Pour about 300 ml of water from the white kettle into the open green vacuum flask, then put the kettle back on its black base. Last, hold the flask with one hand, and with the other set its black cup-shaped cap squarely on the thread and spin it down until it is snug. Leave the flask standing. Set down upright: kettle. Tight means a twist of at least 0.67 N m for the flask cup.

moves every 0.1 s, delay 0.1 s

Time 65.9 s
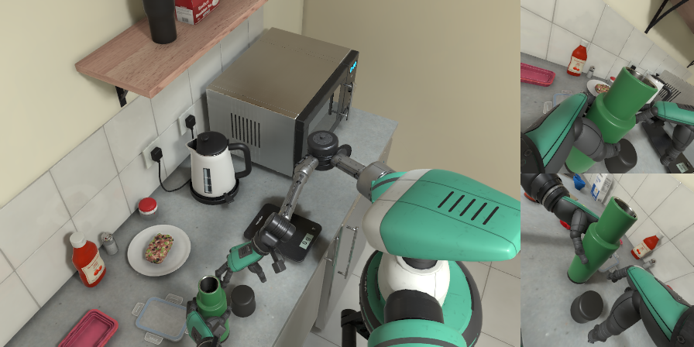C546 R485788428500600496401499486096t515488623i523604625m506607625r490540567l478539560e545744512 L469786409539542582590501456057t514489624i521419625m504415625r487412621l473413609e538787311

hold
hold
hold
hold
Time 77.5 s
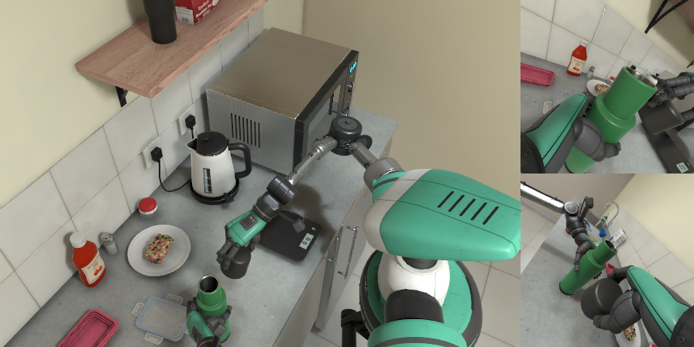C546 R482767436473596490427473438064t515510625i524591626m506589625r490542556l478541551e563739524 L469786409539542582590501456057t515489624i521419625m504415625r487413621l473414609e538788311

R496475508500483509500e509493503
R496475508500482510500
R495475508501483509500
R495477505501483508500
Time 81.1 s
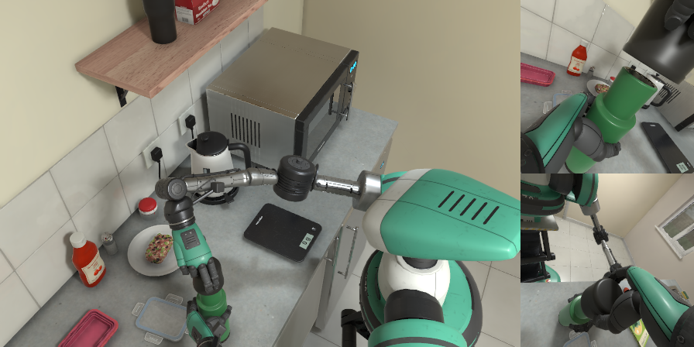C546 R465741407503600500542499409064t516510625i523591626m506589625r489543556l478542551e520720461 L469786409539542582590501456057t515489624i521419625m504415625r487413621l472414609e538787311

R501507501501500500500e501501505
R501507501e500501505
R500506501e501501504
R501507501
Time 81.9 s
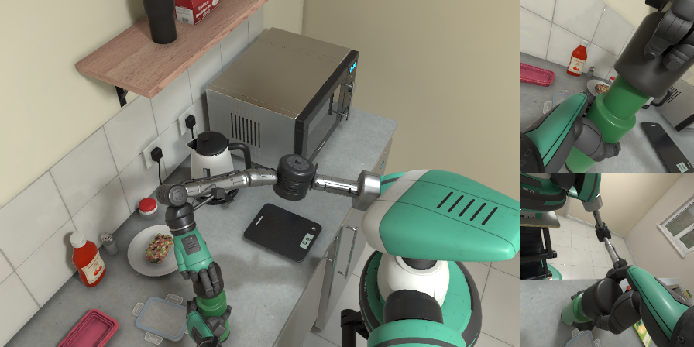C546 R465747408503600502542500409064t514510625i524591626m506590626r489543556l478542551e520722464 L469786409539542582590501456057t515489624i521419625m504415625r487412621l473414609e538788311

R501516500
R501515500
R501515500
R501514500
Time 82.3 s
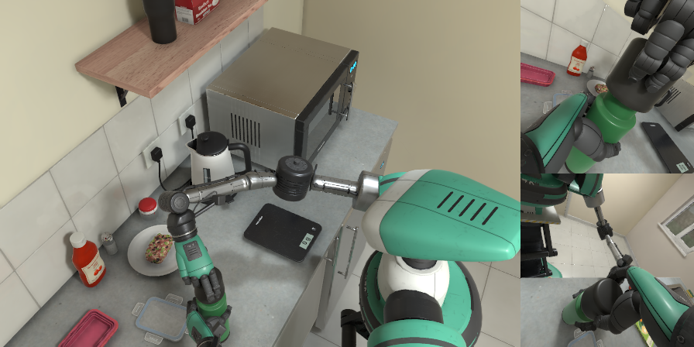C546 R465753407503600502541500409064t514510625i524591626m506590626r489543556l478542551e520726467 L469786409539542582590501456057t515489624i521419625m504415625r487412621l473414609e538788311

R500511500
R500507500
R501504500
R501502500
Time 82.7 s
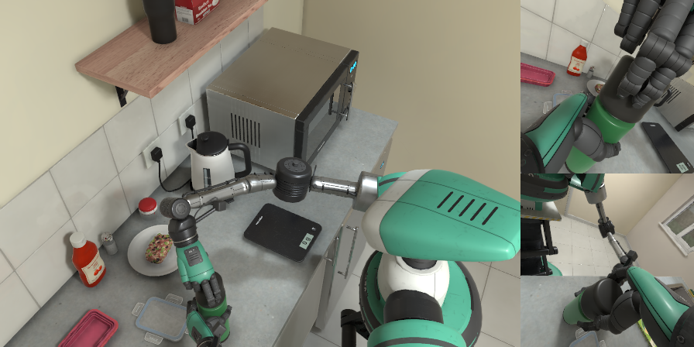C546 R465758408503600502541500409064t515510625i524591626m506589626r489543556l478542551e519728468 L469786409539542582590501456057t515489624i521419625m504415625r487412621l473414609e538788311

hold
hold
R500502500500506500500t505546486
R500502500500513500500
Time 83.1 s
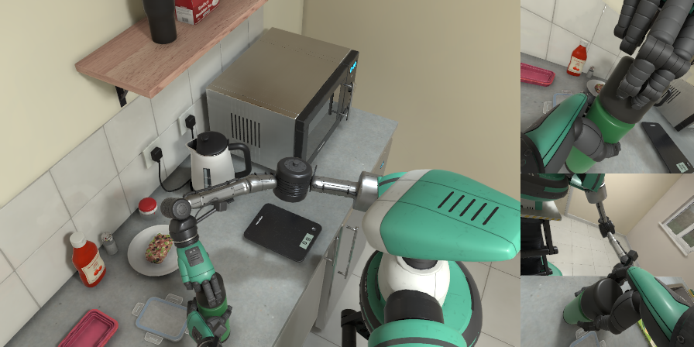C546 R465758408503600502541500409064t515510624i524591626m506590625r489543556l478542551e519729468 L469786409539542582590501456057t515489624i521419625m504415625r487412621l473414609e538788311

R501502501500525500500e507501532
R501502501500535499500
R502503501500543499500
R503503500500545499500e517490539
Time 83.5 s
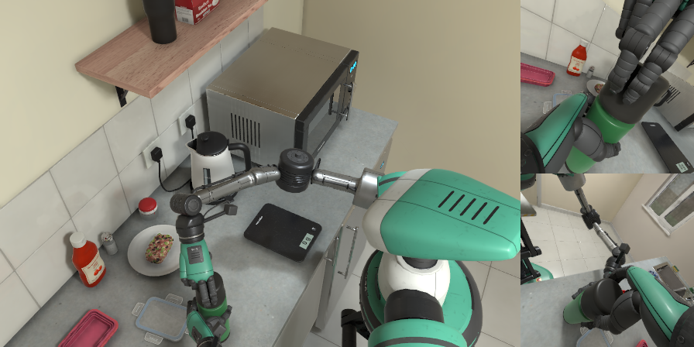C546 R465758408503600501519501402064t515510624i524591626m507589625r489543556l478542551e522729479 L469786409540542582590501456057t515489624i521419625m504415625r487412621l473414609e538787311

R503503499500546499500
R502503498500546499500
R502503498500546499500t507547486
R502503498501546499500
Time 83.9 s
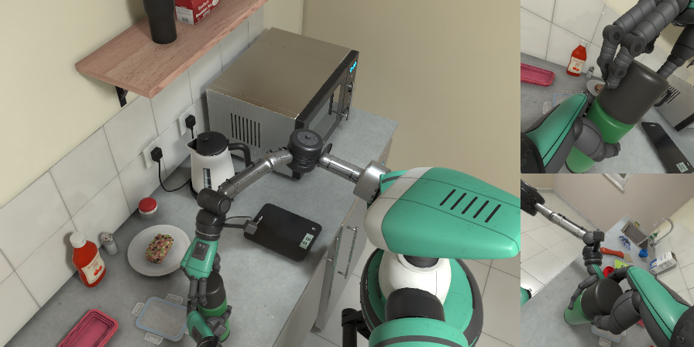C546 R466758408504600499459501409065t514510624i524590626m507589625r489543556l478542551e529723492 L469786409539542582590501456057t514489624i521419625m504415625r487412621l473414609e538787311

R502504498501546499500e507472497
R502504498501546500500e504471489 Lt504455489i500523496r501509500l501503501
R502504498501546500500e500474481
R501504497501546499500e496476473
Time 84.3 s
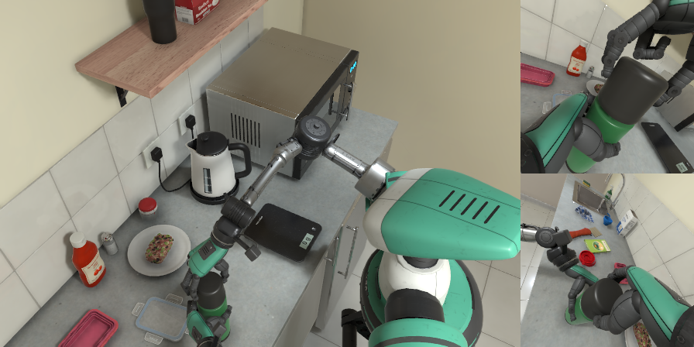C546 R466758408503600496413501451065t515510624i524590626m507589625r489543556l478542551e532713492 L469786409539542582590502456057t515489624i521419625m504415625r487412621l473414609e538788311

R500504497501546499500e493480467 Lt503455488m499516496r500508499l500502500
R500505497501546499500e491484462
R500505498501546499500e491488459
R499505498501546498500e490494456
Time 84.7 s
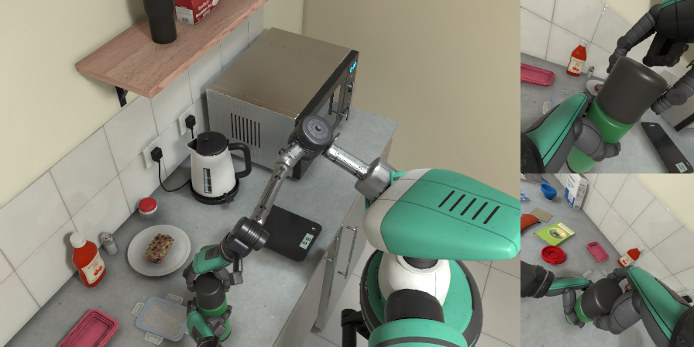C546 R467758407500600495402501520065t515510624i524590626m507589625r489543556l478542551e530704481 L469786409540542582590501456057t515489624i521419625m504415625r487413621l473414609e538787311

R499505498501546498500e490498453 Lr501508500l501503500
R498505497501546499500e491503454
R498505497501545499500
R498504498500542499500e489519462 Ll501503501
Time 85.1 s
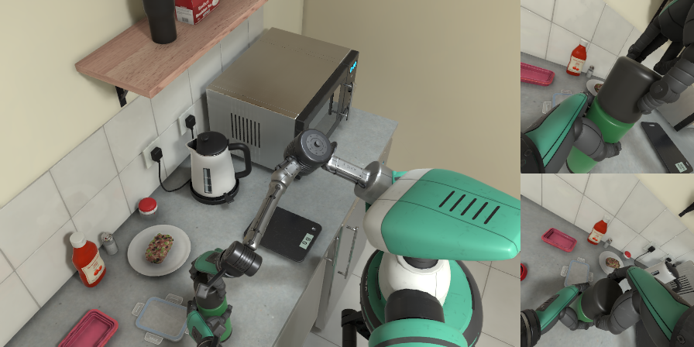C546 R467758406499600495427502568065t515510624i524590626m507589625r489543556l478542551e527702464 L469786409540542582590501456057t516489624i521419625m503415625r487413621l473415609e538787311

R498504499500532499500e489524474
R499504499500521499500e491523484
R499504499500511499500
Lt500455488m501516497r501508499l501501500
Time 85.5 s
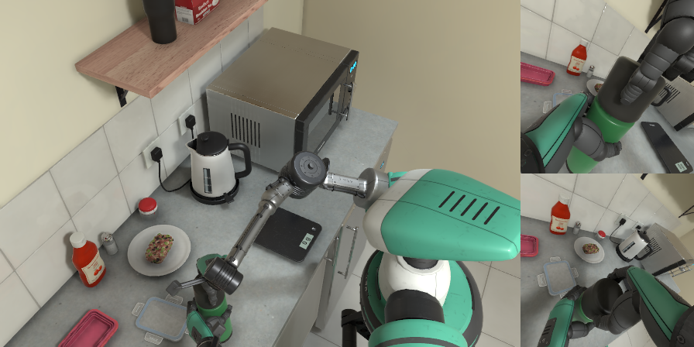C546 R466758406497600497471502596065t515510624i524590626m506589625r489543556l478542551e523710452 L469786409540542581590500456057t517489624i521419625m503416625r487413621l473415609e538787311

hold
hold
Rt505536492i497480499m500483498
Rt501513499i499493500m500494500
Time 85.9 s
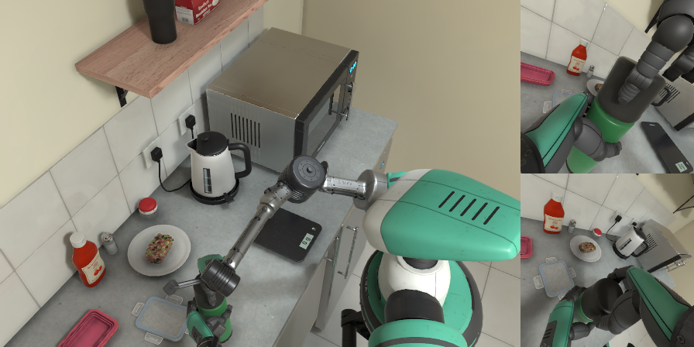C546 R466758406497600498475501597065t515510624i524590626m506589625r489543556l478542551e523711451 L469786409540542581590501456057t517489624i521419625m504416625r487413621l473415609e538787311

Rt500499500i500501500m500501500
Rt500499500 Lt499455488
Rt500499500i500502500m501501500
Rt501499500i500502500m501502500
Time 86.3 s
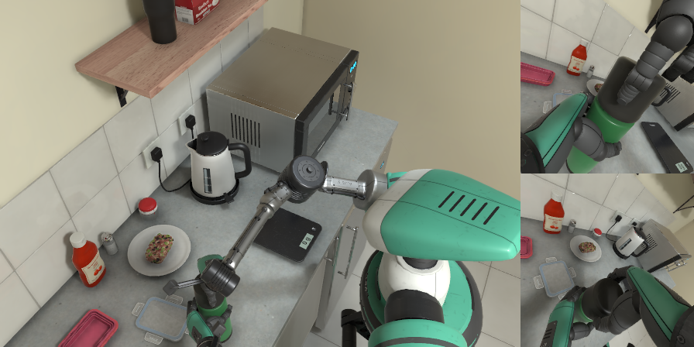C546 R466758406497600498475501597069t515507624i523592625m506591625r489543556l478542551e523711451 L469786409540542581590501456057t517489624i521419625m504416625r487413621l473415609e538787311

Rt501495499i500506500m500506500r500499502l500499501
Rt501486499i500510500m500511500r500499504
R499503499499500500500i500510499m500511500r500498509l501498505
Rt500492500i500505499m500505500r500499509l501499504
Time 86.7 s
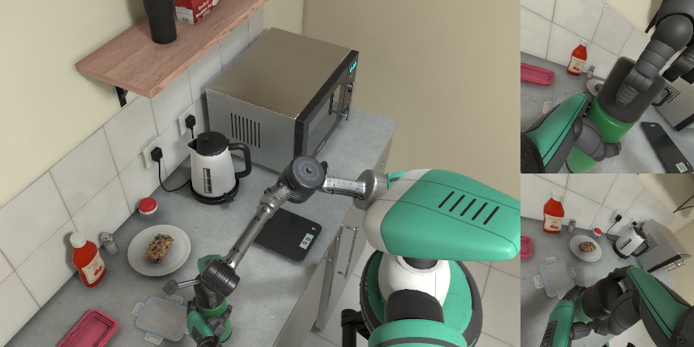C546 R466758406497600498475502597077t515504624i524597625m506595625r490542556l478541551e523711451 L469786409540542582590501456057t516489624i521419625m504416625r487413621l473415609e538787311

Rt499499501i500499500m500499500r500499508l501498504
R499503500m500496500r500500507l501500504
Rm500496500r500501507 L499499500501500501500
R500502500t500501500l500500502 L499499500
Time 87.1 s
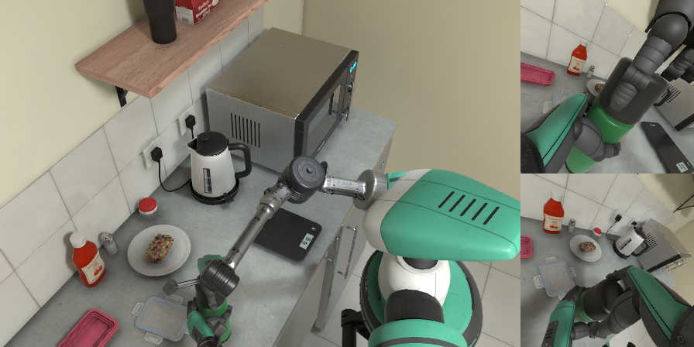C546 R466758406497600498476502597092t515494624i524601626m507601625r490539566l479539557e523711451 L469786409539543581590501456057t515489624i521419625m504416625r487413621l473414609e538788311

R500501500i500503499l500500501
Ri501504499
R500500499i501505498r500501500
R500499499i500503499
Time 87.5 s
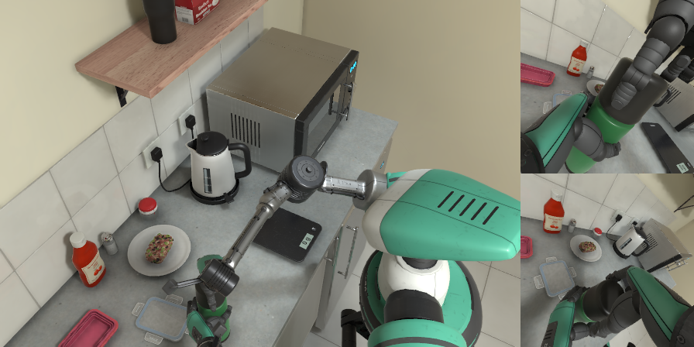C546 R466759406497600497475502597090t515495624i523601626m506599625r490540571l479539559e523711452 L469786409539542582590502456057t515489624i521419625m504416625r487413621l473414609e538788311

R500498500500497500500i500499500r500500499
R501495501500481500500i500499500r500500498e503489516
R501492502500464500500i500498500e508479531
R501493503500454500500i500501499r500500498e510480541
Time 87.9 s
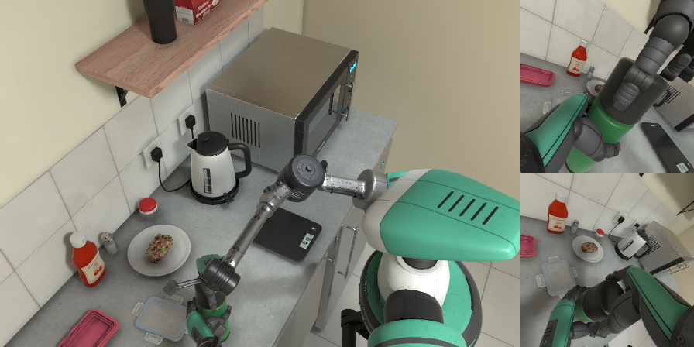C546 R466758406498600497472502596089t515495624i523600626m506599625r490541570l479539559e523710454 L469786409539542582590502456057t515489624i521419625m504416625r488413621l473414609e538788311

R501497502500451500500i500502498r500500498e508493545
R501499501500450500500i501504498
R500499501500450500500i501504498r500499498
R499499501500451500500i501505498
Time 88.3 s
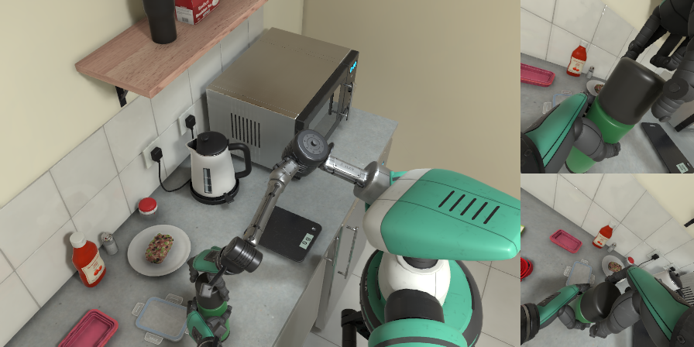C546 R466756406500600497420502560087t515495624i523595627m507599625r490541568l479539559e527705471 L469786409539542582590502456057t515489624i521419625m504415625r488413621l473414609e538788311

R499500500500451501500i500505498
R499499500500451501500i500504498e508518535
R500499500500450501500i500504498
R499499500499450501500i500504498
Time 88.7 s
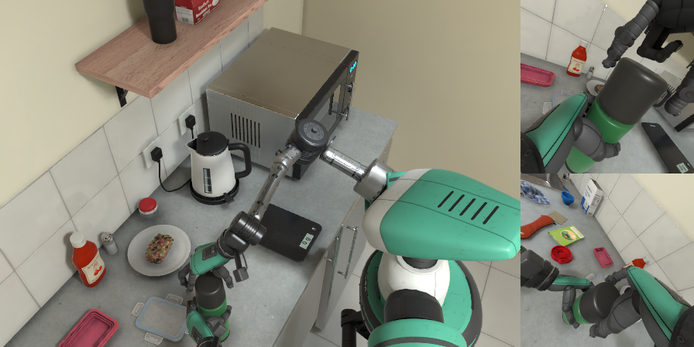C546 R466756407501600499401501487087t515495624i523596627m507599625r490540566l479539559e530711487 L469786409539542582590502456057t515489624i521419625m504415625r488413621l473414609e538788311

R499500499499451501500e500524514
R499500499499451500500i501504498
R500499500499450500500i501504498
R500499500499450500500i501504498
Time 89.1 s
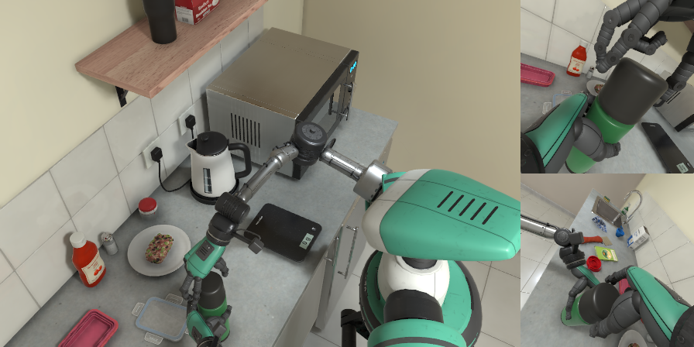C546 R466756407500600500426500433087t515495624i523596627m507599625r490540566l479539559e530721493 L469786409539542582590502456057t515489624i521419625m504415625r488413621l473414609e538788311

R500500499499450501500i500504498e484518475 Lt502455488m501516496l500503501
R500502499499450501500i500504498
R500503499499450501500i500504498
R501507499500452500500i500504498e486501453
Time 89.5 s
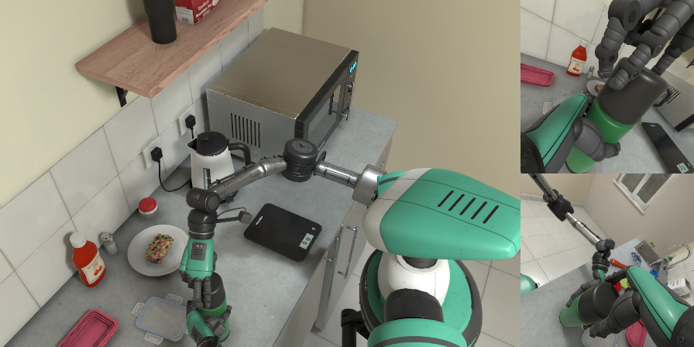C546 R465756407500600499495499400087t515495624i523595627m507599625r490540566l479539559e524729484 L469786409539542582590502456057t515489624i521419625m504415625r488413621l473414609e538787311

R501506499500456501500i501504498e488494451
R500505500500467501500i501505497
R500504500500478501500t500503500i501509498m500497500
R500501501500489501500t500509500i500507498m500492500
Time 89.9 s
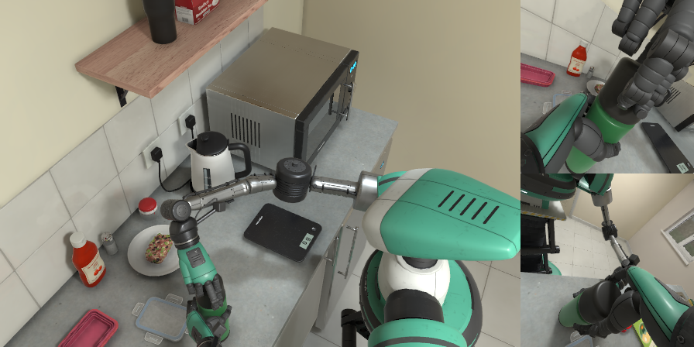C546 R466759406501600499552498414088t515495624i524597627m507599625r490540566l479539559e519729466 L469786409539542582590502456057t515489624i521419625m504415625r488413621l473414609e538787311

Rt500512500m500488500
Rt500511500m500488500
Rt500511500m500488500
Rt500507500i500495501m500497499 Lt503455488l500502500
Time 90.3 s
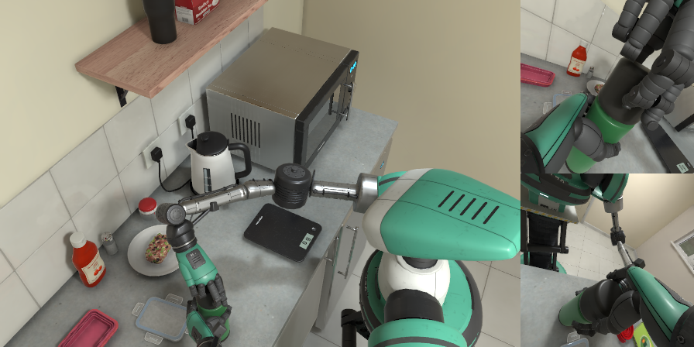C546 R466759406500600498560499420076t515505624i524604625m506589625r490540566l479539559e519728462 L469786409539542582590502456057t515489624i521419625m504415625r488413621l473414609e538787311

Rt501525498i499486503m500489498r500501498l500500498
Rt503542492i499479504m499480496r500500497
Rt503545489i499480503m499476495r500500497l501500497
Rt503546488i499482501m499474494r500500497 Ll500503501
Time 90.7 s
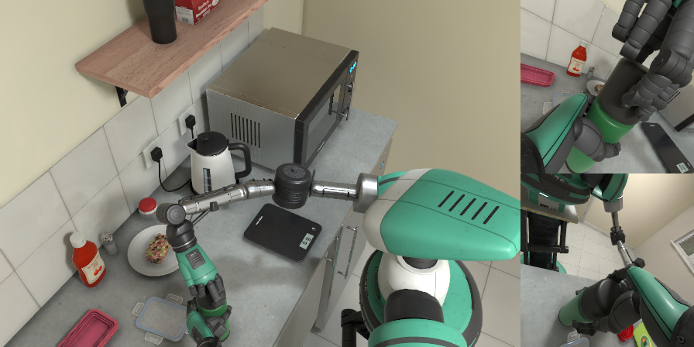C546 R466759406500600499560499420068t515508625i523594627m506589625r490540564l479539558e519728462 L469786409539542582590502456057t515489624i521419625m504416625r488413621l473414609e538788311

Rm500475494r500500497l501501498
Rt504547487r500500497l500500498
Ri499487501m500475494r500500497l500500498
R501500499500500499500
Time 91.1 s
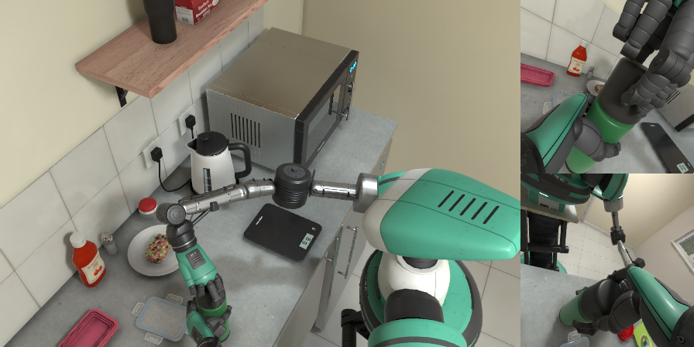C546 R466759407500600499559499420065t515508625i523590628m506587625r490540561l479540555e519728462 L469786409539542582590502456057t515489624i521419625m504416625r488413621l473414609e538788311

Rr500501497l500501498
hold
hold
Rt503546487r499501499l500501498
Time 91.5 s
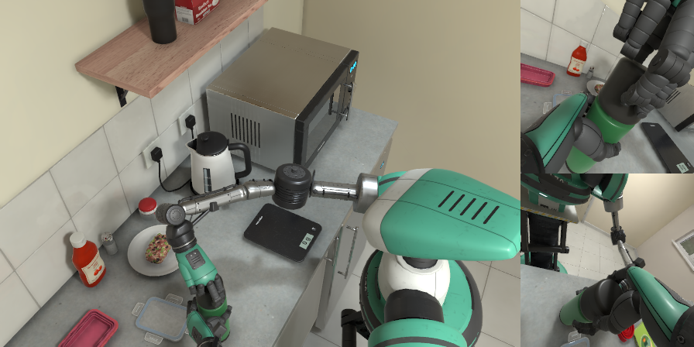C546 R466759406500600500560499420066t515508625i523591628m506588625r490540558l479540553e519728462 L469786409539542582590502456057t515489624i521419625m504416625r488413621l473414609e538788311

R501500500499501500500
R501500500499505500500
R501500500500512499500r500501499
R500500500500523499500
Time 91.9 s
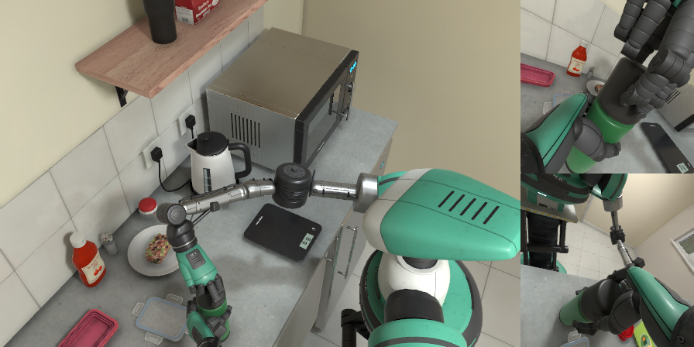C546 R466759406500600499558499418066t514508625i523591628m506588625r490541557l478541551e519728463 L469786409539542582590502456057t515489624i521419625m504416625r488413621l473414609e538788311

R500500500500533499500e508503542
R501500500499539500500
R501500500499542500500
R501500500500543500500 Lt504455488i499523496r500508500l500502500
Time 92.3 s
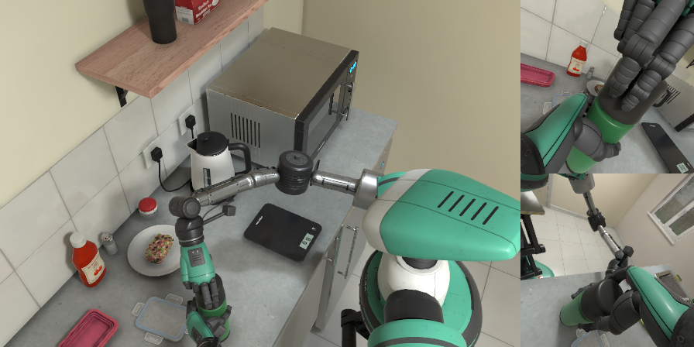C546 R466759407500600500521500402066t514508624i523591628m506588625r490542556l478541551e522729478 L469786409539542582590502456057t515489624i521419625m505416625r488413621l473414609e538788311

R501500499500543499500e516486531
R501500499499543499500
R501501499499543499500
R500501500500544500500
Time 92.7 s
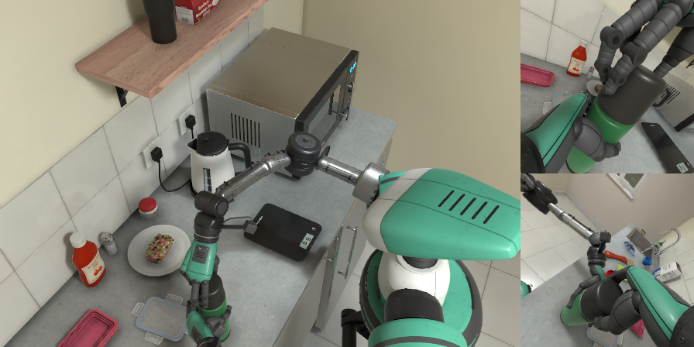C546 R466759407500600500462500407066t513508624i523591628m506588625r490542556l478541551e528725491 L469786409539542582590502456057t515489624i521419625m504416625r487413621l473414609e538787311

R500501500500544500500e508473501
R499501500500543499500t507547487r500501500
R500501499500543499500
R499501499501544499500
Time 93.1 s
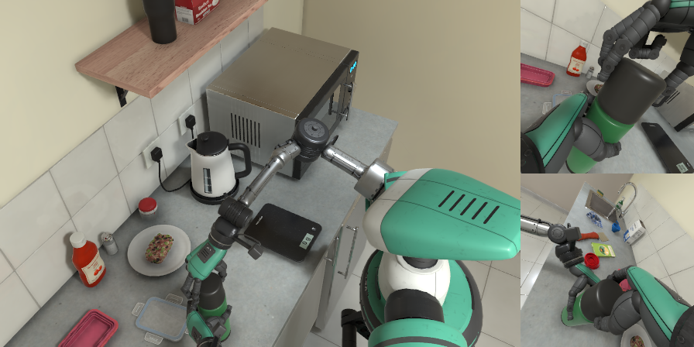C546 R466759407501600499417500445066t513508624i523590628m506588625r490542556l478541551e531715493 L469786409539542582590502456057t516489624i521419625m504416625r487413621l473414609e538788311

R499501500501544500500e496478474 Lm500516496l501503500
R499502500501542500500
R499502500501539500500
R499501500501530499500
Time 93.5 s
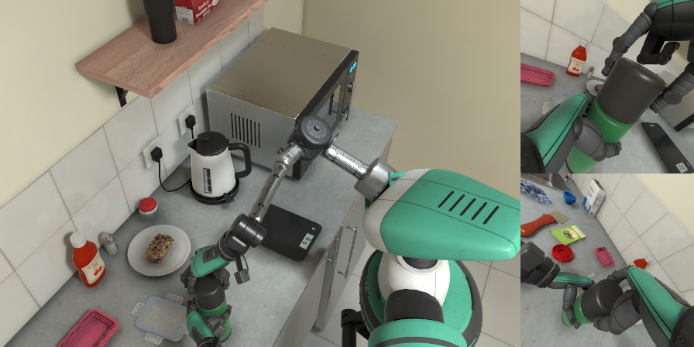C546 R466759407500600499400500494066t514508624i523591628m505588625r490543556l478541551e530707484 L469786409540542582590502456057t517489624i521419625m504416625r487413621l473415609e538788311

R499501500501520499500 Lt501455488l501504501
R499501501500511500500e498496489
hold
Lr501508499l501502500
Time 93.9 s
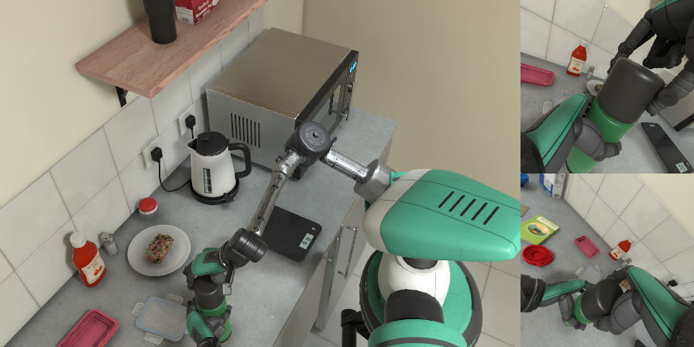C546 R466759407500600499405500531066t514508624i523591628m505587625r490543556l478541551e529705476 L469786409540542582590502456057t517489624i521419625m504416625r487413621l473416609e538788311

hold
hold
R499501500500504499500
R499501500501509499500
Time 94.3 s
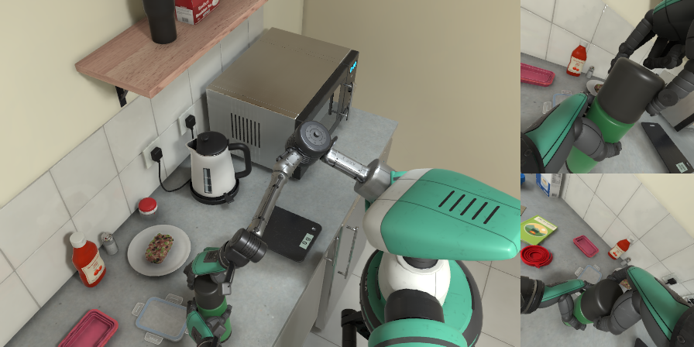C546 R466759407500600499405500531066t514508624i523591628m505587625r490543556l478541551e529704476 L469786409540542582590501456057t517489624i521419625m504416625r487413621l473415609e538787311

R499501500501517499500
R500501500501524500500
R500502500500529500500t507547487i498488500 Lt499455488l501503501
R499501500500530499500e495500471
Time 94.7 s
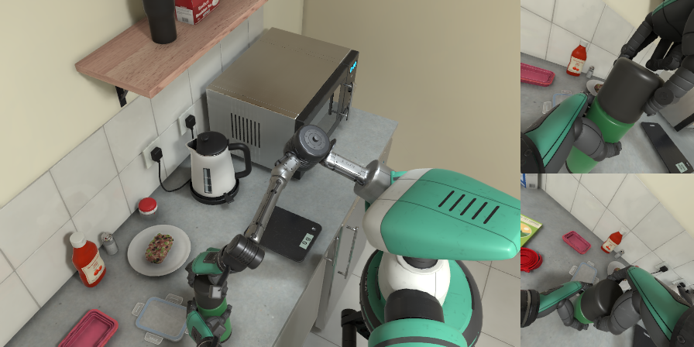C546 R466759407500600499411501546065t513508624i523590628m506587625r490543556l478541551e527704471 L469786409540542582590501456057t517489624i521419625m504416625r487413621l473415609e538787311

R499501501501530499500
R499501501501529499500t511547487 Ll501502500
R500501501500523499500
R500501501500516499500t516547488i497490501m499473495
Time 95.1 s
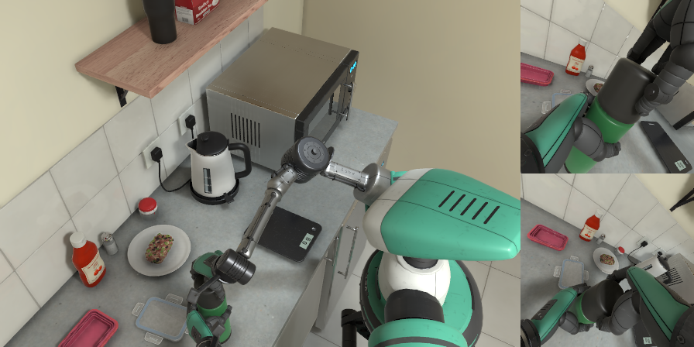C546 R466759407500600499435500576064t509509624i524589627m507588625r490543556l478541551e526704460 L469786409541542581589501455056t515489624i521419625m504416625r487413621l473415609e537787311

R500501502500510500500
Rt518547487
Lt503455488l500504501
Rt519547487i496489500m498473494
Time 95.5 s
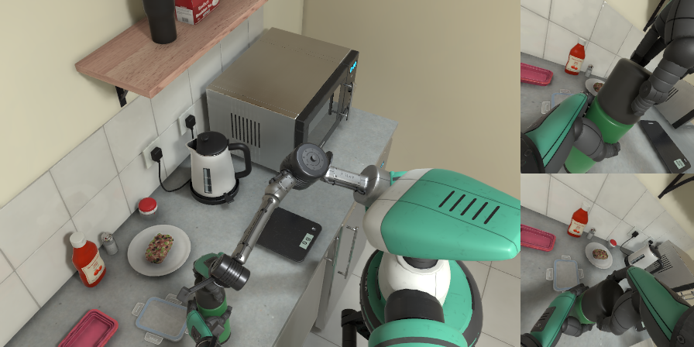C546 R466759407499600499448500586065t508509624i524589628m508588625r490543556l478541551e525705457 L469786409542542580589500454056t514489624i521420625m504416625r487413621l473414609e537787311

hold
R499501501500504499500t519548486
R499500501500506499500
R499500502500509499500e496509494
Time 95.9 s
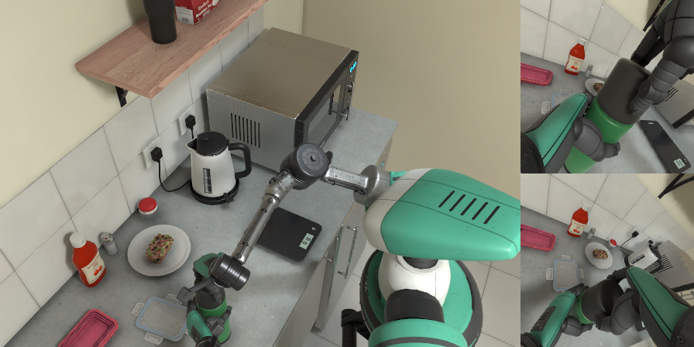C546 R466759407500600499449500586065t510509624i523589627m507588625r490543556l478541551e525705457 L469786409542542580589500454056t514489624i521420625m504416625r487413621l473414609e537787311

R499500502500513500500t519548486m498473494e494515494
R499500501500514500500
R499500501500512500500e496513494
R499500502 Lt505455488
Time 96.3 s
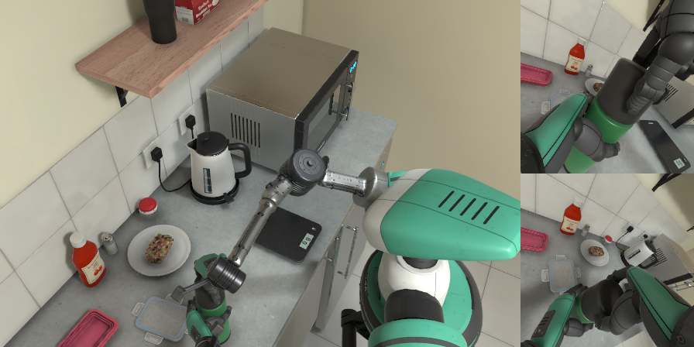C546 R466759407500600500458500591065t510509624i523589627m507588625r490543556l478541551e524709455 L469786409542542580588500453055t513489624i521420625m504417625r487413621l473414609e537787311

Rt521548486
hold
R499500503499506499500
Lt506455488
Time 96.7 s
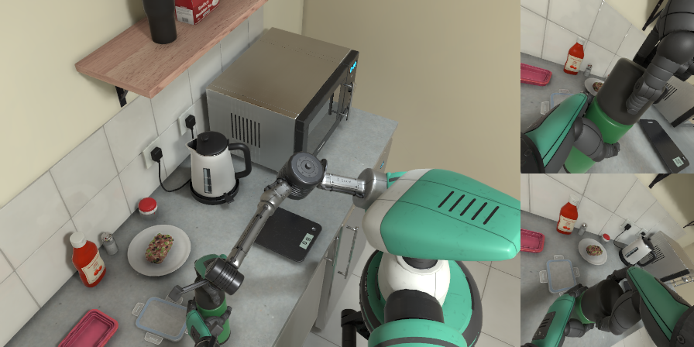C546 R466759406500600500460500592065t510509624i523589627m507588625r490543556l478541551e523711454 L469786409543542580588500452055t513489624i521420625m504417625r487413621l473414609e536787312

R499500502
R499500502500505500500t516537493i497492501m498479497
Rt506513500i499497501m499493500
Rt500499500i500501500m500501500
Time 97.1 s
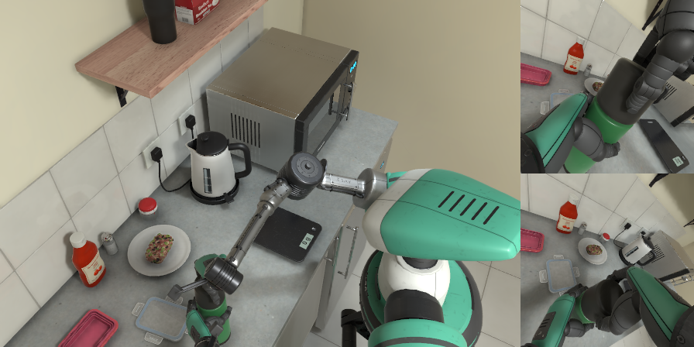C546 R466759406500600499461501592065t510509624i523589628m508588625r490543556l478541551e523711454 L469786409543542580588500452055t514489624i521420625m504417625r487414621l473414609e536787312

R500500502500503499500t502499500i500501500
R500500501t503500500i500502500m500502500
R500500500500500500500t503500500i500503500m500503500
Rt504496500i500507499m500506500r500499502l500499501
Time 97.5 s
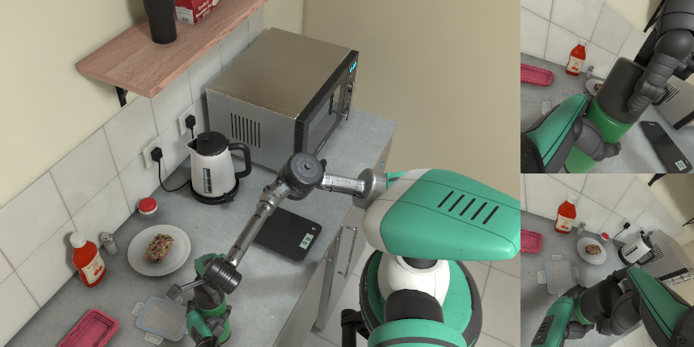C546 R466759407501600499462501593069t507505624i523590628m508589625r490543556l478541551e523711454 L469786409541542581589501454055t516489624i521420625m504417625r487414621l473415609e537787311

R501499500500499500500t507488500i500510498m499511500r500500504l501498503
R501499500500498500500t508482499i500510498m499514500r500498505l501499505
Rt504485498i500507498m499511500r500497507l500499503
R500498500499498500500t501494499i500504499r500498505l500500502
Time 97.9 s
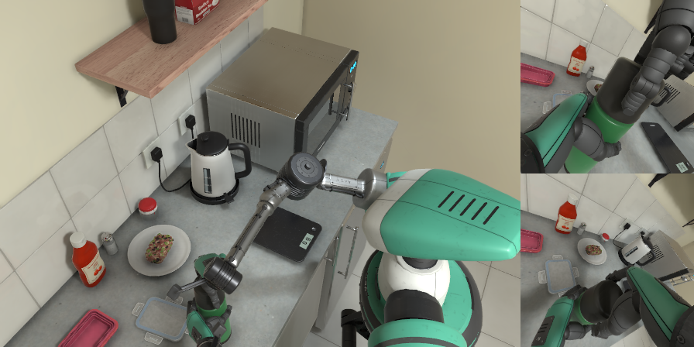C546 R466759407501600500461501592087t512496624i524599626m507598625r490542559l479540553e523711454 L469786409540542582590502456055t516489624i521420625m504417625r487414621l473415609e538788311

R500493501499495500500i500503499r500499503l500500502
R500485501500492500500t500501501r500500502e505487505
R501476500500489500500l500500502e509479505
R502469500500487500500r500501501l500500502e510478507
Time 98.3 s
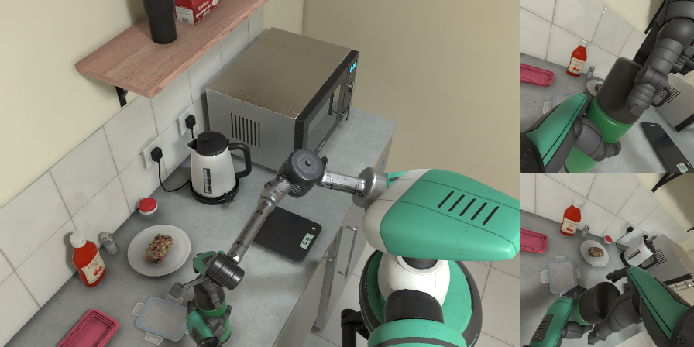C546 R465756407500600499455501589096t515486623i524604625m507606625r490540565l478540557e524709456 L469786409539542582590502456055t516489624i521420625m504417625r487414621l473415609e538788311

R504466504499486502500i500501500e510481517
R507465510497487505500l501500502e512482528 L500499500499500500500
R512467516495488509500
R517468521493488512500
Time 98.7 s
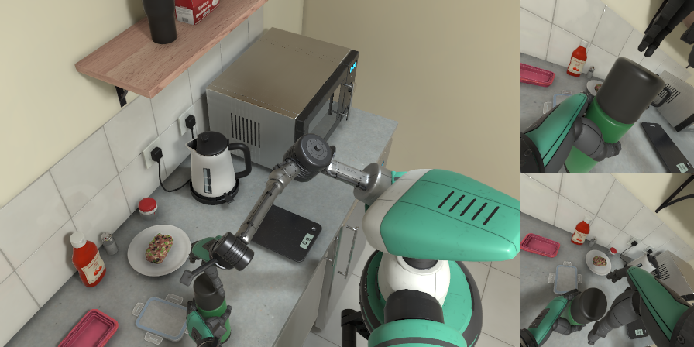C546 R466745408499600498441501581096t515487623i524605625m507606625r490540566l478539558e528701462 L469786409539542582590502456055t516489624i521421625m504417625r487414621l473415609e538788311

R519468524492488513500
R519468524492488513500 L501499500
R518468523492489512500
R518468523492489512500e529501547
